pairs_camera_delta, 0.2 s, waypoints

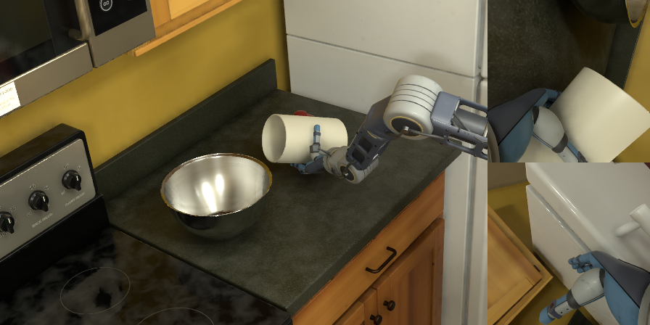R 518 -480 1832, -97 -15 17, 23 -62 75, 81, tips 13 -10 103, 18 89 104, 3 90 105, -11 90 102. L 150 -43 2060, -36 -66 65, 32 -75 -58, 81, tips 2 24 95, 19 -99 100, 2 -97 102, -12 -96 99. Camera 1163, -10 -84 -53

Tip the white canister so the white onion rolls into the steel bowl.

R: position x=+0 y=+0 z=+0 rotation rx=+0.0 ry=+0.0 rz=+0.0 | L: position x=-1 y=-11 z=-6 rotation rx=+4.0 ry=+2.2 rz=-3.3 thumb thumb_x=-4 thumb_y=-9 thumb_z=+5 index index_x=-1 index_y=+8 index_z=+4 middle middle_x=+1 middle_y=+12 middle_z=+3 ring ring_x=+1 ring_y=+12 ring_z=+3
